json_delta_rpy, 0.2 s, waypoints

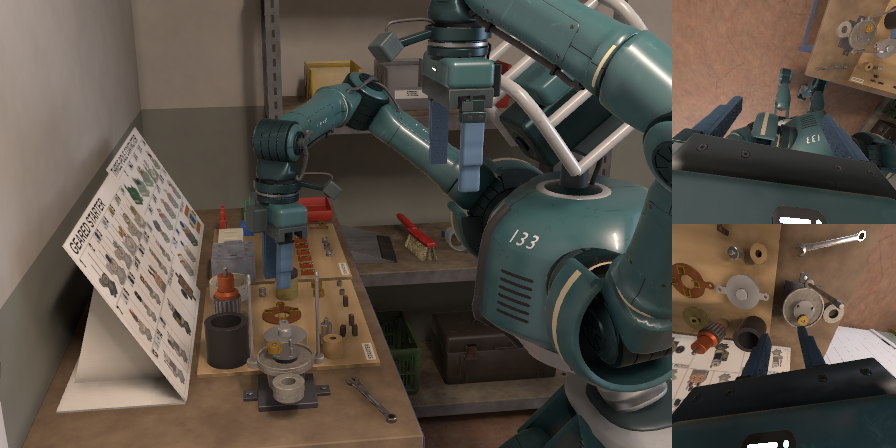R 447 -100 182, 5 2 -100, -36 93 0, 38. L 263 188 417, 0 -1 -100, 0 -100 1, 110. Base. Camera 502 987 625, -13 -94 -32, -99 14 -1

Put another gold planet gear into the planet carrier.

{"right": {"position": {"x": -16.2, "y": -53.0, "z": 1.5}, "rotation": {"roll": -0.7, "pitch": 1.6, "yaw": 3.5}}, "left": {"position": {"x": 0.3, "y": -0.4, "z": 0.0}}, "base": {"forward": -0.2, "left": -0.1, "turn_left": 0.0}}
